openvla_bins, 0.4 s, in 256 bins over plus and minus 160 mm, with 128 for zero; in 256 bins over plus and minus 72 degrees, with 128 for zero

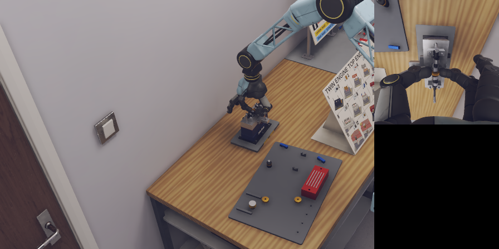R 271 -51 2016, 12 74 66, -81 -31 49, 13, tips 0 -22 158, 30 95 176, 0 15 160, -30 95 176. Camera 1424, -14 -75 -65

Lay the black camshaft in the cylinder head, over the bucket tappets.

128 126 127 128 128 128 28 128 125 129 128 128 128 128 132 129 128 128 128
